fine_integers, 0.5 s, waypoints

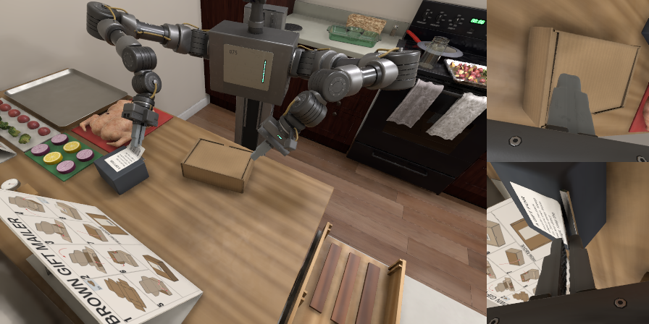R 637 -216 100, 75 15 -64, -65 25 -71, 5. L 577 175 135, 24 -55 -80, -5 -83 56, 0. Base. Camera 1104 276 642, -68 -18 -71, -31 95 6
63686,-21592,10029,-14762,17857,-5118,544,57726,17461,13536,25287,320,3295,0,0,0,0

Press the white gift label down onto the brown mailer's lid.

63610,-21573,10702,-14700,17924,-5137,0,57807,17441,13487,25292,321,3286,0,-4,0,1
